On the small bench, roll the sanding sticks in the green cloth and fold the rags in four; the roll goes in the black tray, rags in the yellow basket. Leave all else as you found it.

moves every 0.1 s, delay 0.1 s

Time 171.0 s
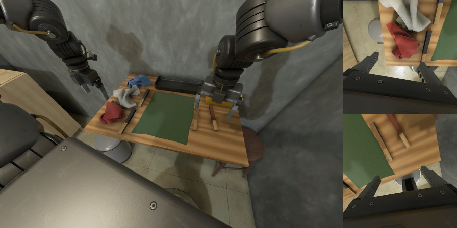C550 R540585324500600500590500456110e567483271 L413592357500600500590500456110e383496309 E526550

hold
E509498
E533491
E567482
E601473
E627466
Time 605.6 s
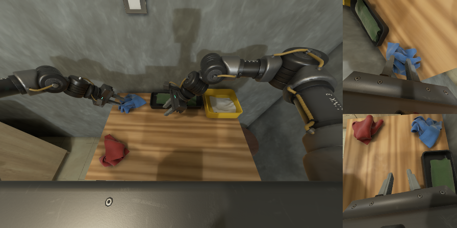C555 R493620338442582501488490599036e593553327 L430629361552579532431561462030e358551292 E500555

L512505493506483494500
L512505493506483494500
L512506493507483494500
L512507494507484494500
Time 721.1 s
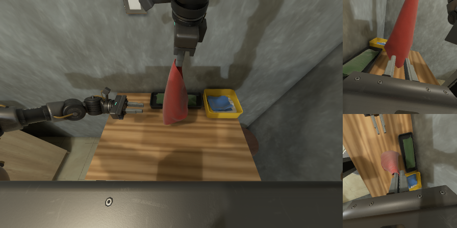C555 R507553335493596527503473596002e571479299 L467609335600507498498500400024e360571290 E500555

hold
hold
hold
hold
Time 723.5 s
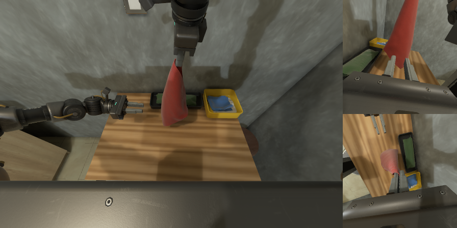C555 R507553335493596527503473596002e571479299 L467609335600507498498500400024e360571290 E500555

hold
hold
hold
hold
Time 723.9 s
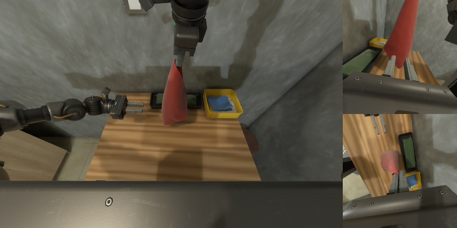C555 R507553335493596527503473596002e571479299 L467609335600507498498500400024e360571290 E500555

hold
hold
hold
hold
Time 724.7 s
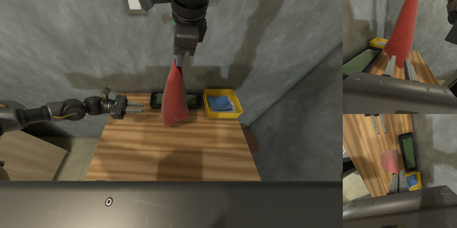C555 R507553335493596527503473596002e571479299 L467609335600507498498500400024e360571290 E500555

R501500500501498498500
R501500501502495497500
R501500501504490495500
R502500502505487494500
R502500502506485492500
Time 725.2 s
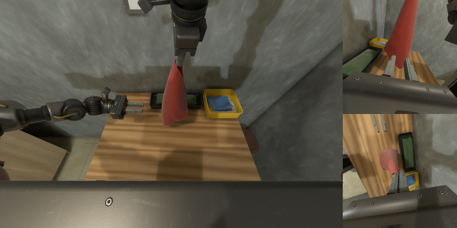C555 R507553335495596529496471596002e570478298 L467609335600507498498500400024e360571290 E500555

R502500502506484491500
R502500502507483491500
R502500503507484492500
R502500503506484492500
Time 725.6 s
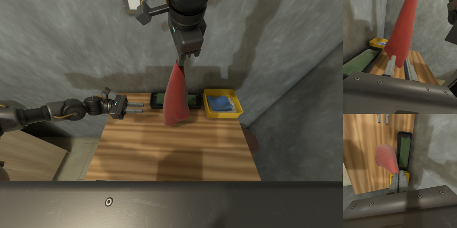C555 R508553336498593536472465589002e568476296 L467609335600507498498500400024e360571290 E500555

R502500502506484491500
R502499502506483491500
R501499502506483492500e498495492
R501500503506483492500
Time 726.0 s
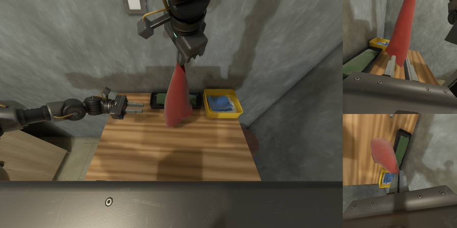C555 R508553337500590544449463577002e567475294 L467609335600507498498500400024e359571290 E500555

R502500503507484492500
R502500502507484491500
R501499502506484491500
R501500502506484491500
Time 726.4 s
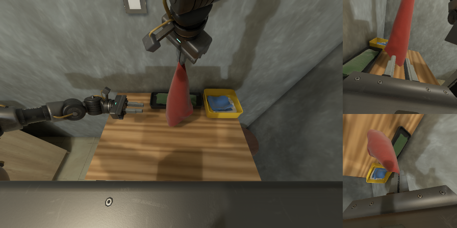C555 R509553338500586552429464560002e566473292 L467609335600507498498500400024e359571290 E500555

R501500503506484490500
R501500503505484490500
R501499503505485490500
R501499502505485489500
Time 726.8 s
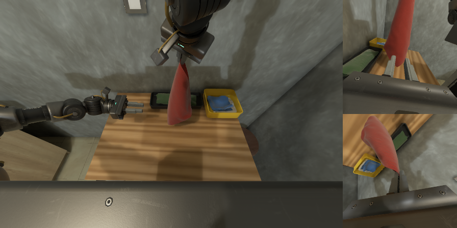C555 R509553339499582558413471540002e566472291 L467609335600507498498500400024e359571290 E500555

R501500502505485488500e494496494
R501500502505485487500
R501499503505486487500
R501500503504487487500
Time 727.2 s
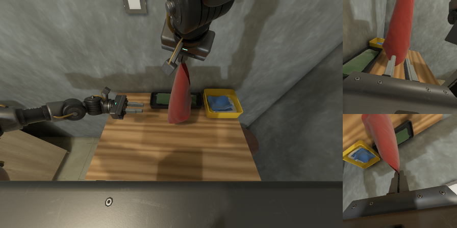C555 R510553340500577563402486517002e563471289 L467609335600507498498500400024e360571290 E500555

R501499503504488486500
R501500503504489485500
R501499503504490483500
R501499503503492482500
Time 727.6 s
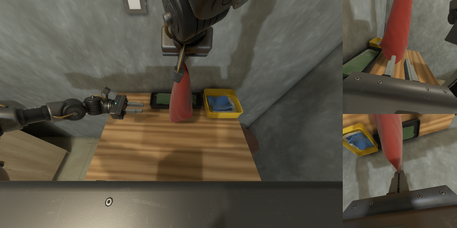C555 R510553342504574568400505500002e558470287 L467609335600507498498500400024e359571290 E500555

R501498503503494482500
R501499504503495482500
R501498504502495482500e471500490
R501498503502495482500e472500489
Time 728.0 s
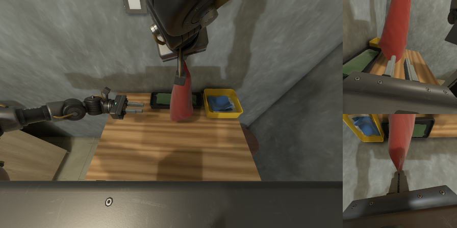C555 R510552343514569571404526493002e550470285 L468609335600507498498500400024e360571290 E500555

R501498503502495484500
R501499502502496487500
R501499502502497490500
R501499502502498493500
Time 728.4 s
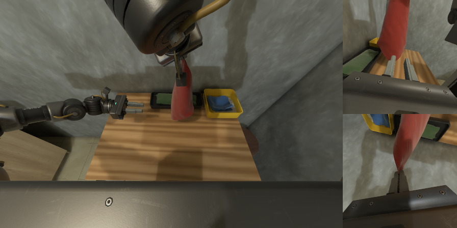C555 R511552344524563574413547488002e541471282 L468609335600507498498500400024e360571291 E500555

R501499501501499495500
hold
hold
hold
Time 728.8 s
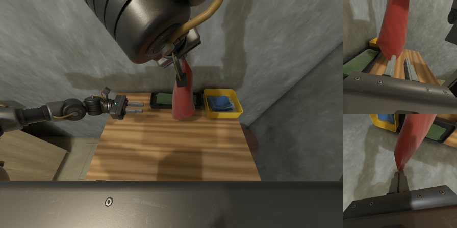C555 R511551345527560575417554487002e537471281 L468609335600507498498500400024e360571290 E500555

hold
R500500500
hold
hold
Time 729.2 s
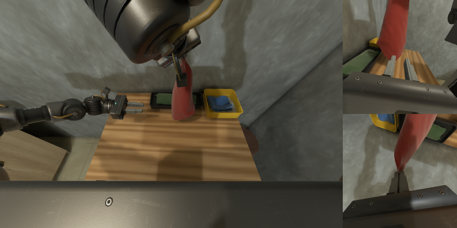C555 R511551345527560575417554487002e537471281 L467609335600507498498500400024e359571290 E500555

hold
hold
hold
hold
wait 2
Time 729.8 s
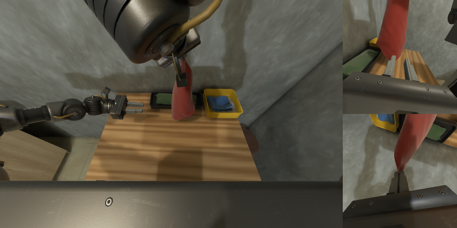C555 R511551345527560575417554487002e537471281 L467609335600507498498500400024e360571290 E500555

R500500501500498500500
R500499502500495500500
R501499503500490500500
R501498504500486500500
R501498506500483500500
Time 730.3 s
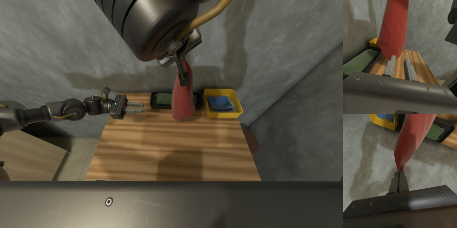C555 R511551345522560576418554482002e541471282 L468609335600507498498500400024e360571290 E500555

R501498506500482500500
R501498506500482500500
R500497505500482500500e539500508
R500497505500482501500e541502509
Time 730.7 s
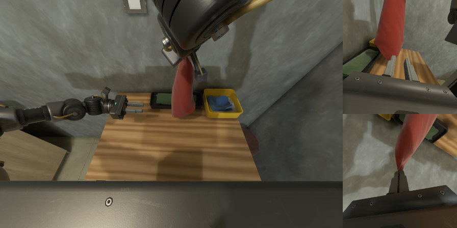C555 R511550348504560580424554463002e554470285 L467609335600507498498500400024e359571290 E500555

R500498504500482501500
R500499503500482500500
R500499502500482500500
R500499501500482500500
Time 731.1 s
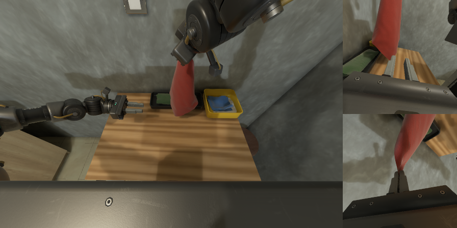C555 R511550350484560578436554446002e570472289 L467609335600507498498500400024e359571291 E500555

R499499500500482501500
R499500499500481500500
R499500499500481500500
R499500498500482500500e541523507
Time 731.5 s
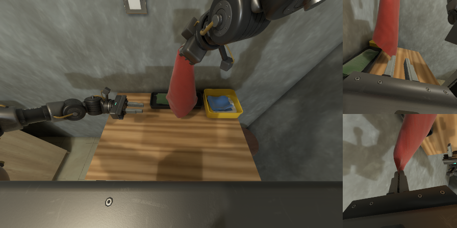C555 R510549350466560572451554432002e588478294 L467609335600507498498500400024e360571291 E500555

R499500497500482501500
R499500496500482500500
R499500495500482500500
R499501495500482500500
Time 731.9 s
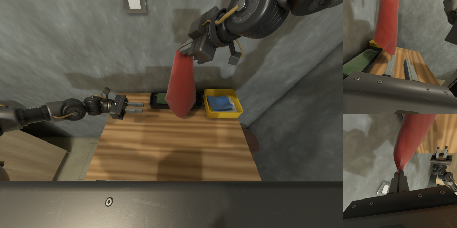C555 R510549349449560562469554422002e604488297 L467609335600507498498500400024e359571290 E500555

R499502494500481501500e526522502
R498501494500481500500e522520502
R498500493500482500500e518519503
R498501492500482500500e515518503
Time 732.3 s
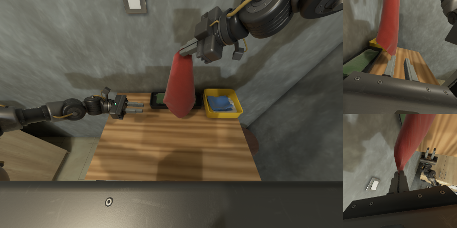C555 R509550347435560547489554416002e614496298 L467609335600507498498500400024e359571290 E500555

R499501492500482501500
R499501491500482500500
R499501491500482500500
R498501490500481500500
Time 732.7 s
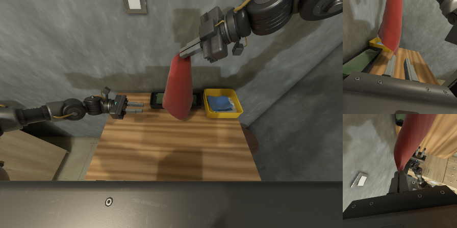C555 R509550343426560530509554416002e619503299 L467609335600507498498500400024e359571290 E500555

R499502490500482500500
R499501491500483500500
R499501491500484500500
R499501492500486500500
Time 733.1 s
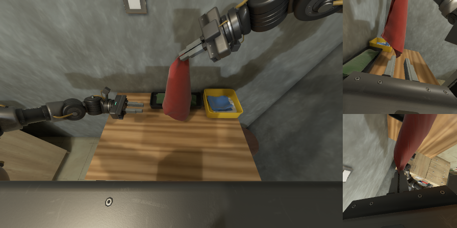C555 R508551340421560511530554421002e620507301 L467609335600507498498500400024e359571290 E500555

R499501493500488500500
R499501494500490500500
R500500495500492500500
R500500496500495500500
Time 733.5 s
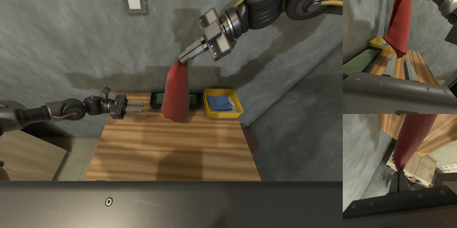C555 R508551337420560497543554428002e619509303 L467609335600507498498500400024e359571290 E500555

R500500498500497500500
hold
hold
hold
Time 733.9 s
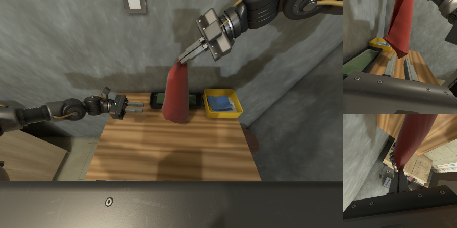C555 R508551336420560493546554430002e619509303 L467609335600507498498500400024e359571290 E500555

hold
R500499499501498501500
R500499498501496502500e501499499
R501499496502493504500
R501500494503491505500
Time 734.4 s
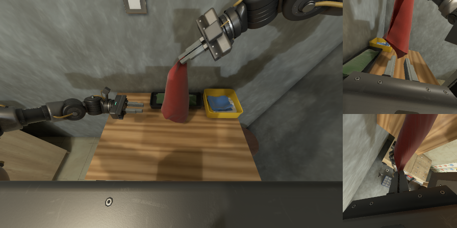C555 R508551336419558491548556432002e619509303 L467609335600507498498500400024e359571290 E500555

R501500494504490506500
R500499493504489507500
R500499493504488507500
R500499493504488507500
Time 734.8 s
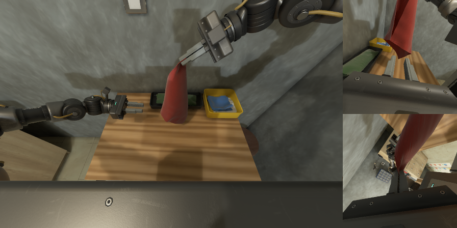C555 R508551333416552482552563442002e620512304 L467609335600507498498500400024e359571290 E500555

R501499493504488507500
R501499493504488507500
R502499493504488507500
R501499493503489507500
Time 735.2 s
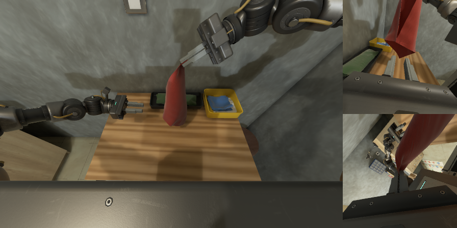C555 R508550330416545471554571455002e621517306 L467609335600507498498500400024e359571290 E500555

R501499493503489507500
R501500493504488507500
R501500493504488507500
R502499493504489507500
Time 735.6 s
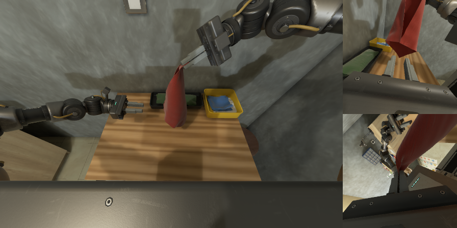C555 R509550328417539460553578467002e620520308 L467609335600507498498500400024e359571290 E500555

R502499493504489507500
R502499493504489506500
R501499494504489506500
R501500494503490506500
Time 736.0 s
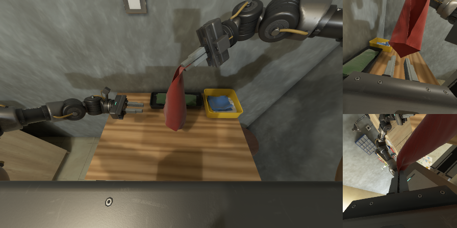C555 R509550325421534450550584479002e618523310 L467609335600507498498500400024e359571290 E500555

R501500495503491505500
R502499496502493504500
R501499497502495503500
R501500498
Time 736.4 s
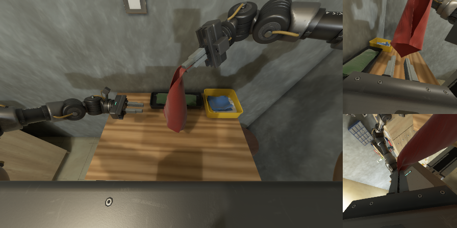C555 R510550323425531442546588488002e616525313 L467609335600507498498500400024e359571290 E500555

hold
hold
hold
hold
hold
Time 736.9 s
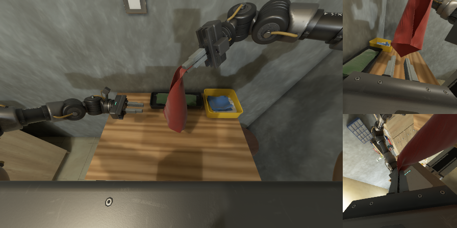C555 R510550323425531441545588489002e616525313 L467609335600507498498500400024e359571290 E500555

hold
hold
hold
hold
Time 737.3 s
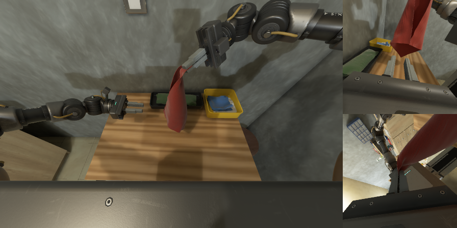C555 R510550323425531441545588489002e616525313 L467609335600507498498500400024e359571290 E500555

hold
hold
hold
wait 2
L502495498500501501496
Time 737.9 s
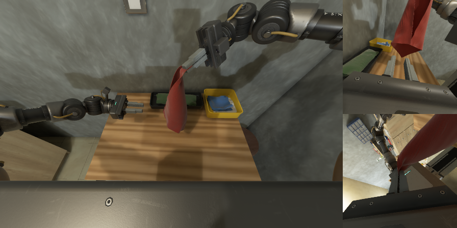C555 R510550323425531441545588489002e616525313 L467609335600507498498500400024e359571290 E500555

L505488497500502502500
L510477494501504503500
L514468492501506505500
L516461490501507506500
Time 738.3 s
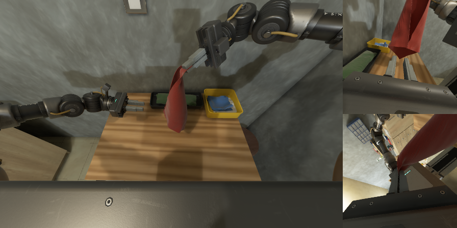C555 R510550323425531441545588489002e616525313 L471601333599511493493501400020e359566292 E500555

L517459490500508506500
L517459489500508506500e506472513
L518459489501507506500e508470515
L519459488501506505500
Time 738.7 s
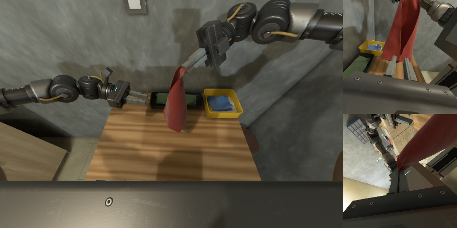C555 R510550323425531441545588489002e616525313 L478585328597519483483500401020e361556297 E500555

L520460488501505504500
L521462487500504503500
L522465487500503502500
L520471487
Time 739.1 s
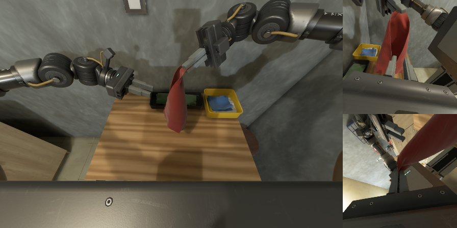C555 R510550323425531441545588489002e616525313 L485572324595524478478500402020e364549300 E500555

L517476489
L512484492
L507489496
L503495498
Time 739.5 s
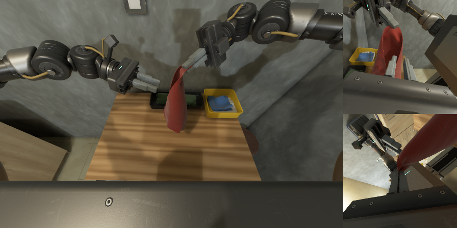C555 R510550323425531441545588489002e616525313 L491563320594524478477500403020e367545303 E500555

hold
hold
hold
L503501499
L507502499
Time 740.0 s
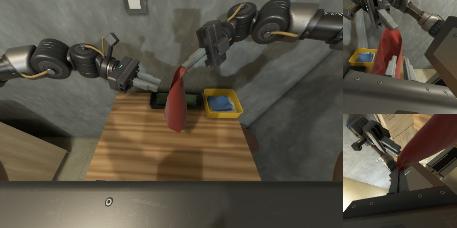C555 R510550323425531441545588489002e616525313 L491562320594524478477500403020e368544304 E500555

L512503497e509497508
L516504496
L519504495
R500500499 L521505495
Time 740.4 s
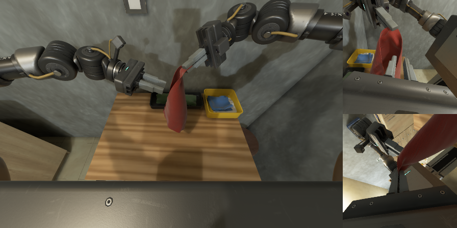C555 R510550323425531441545588489002e616525313 L496564319594524478477500403020e371544306 E500555

L520505496
L519507496500500500492
L514511497
L507516499
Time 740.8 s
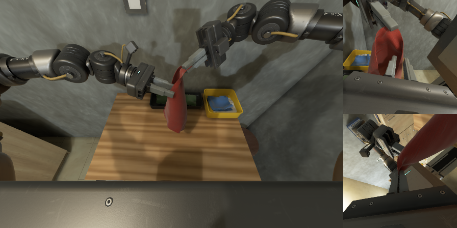C555 R510550323425531441545588489002e616525313 L504566317594524477477500403019e376545312 E500555

L500520501
L497521502
L496521502
L496521502e498510498
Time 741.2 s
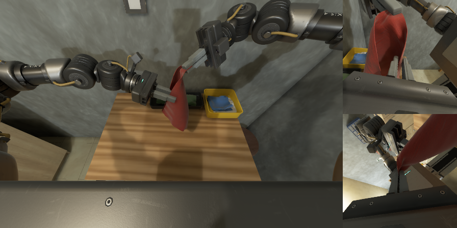C555 R510550323425531441545588489002e616525313 L505574317594524477477500403012e378550313 E500555

L496522501e499509499
L496521501
L496522502
L495521502
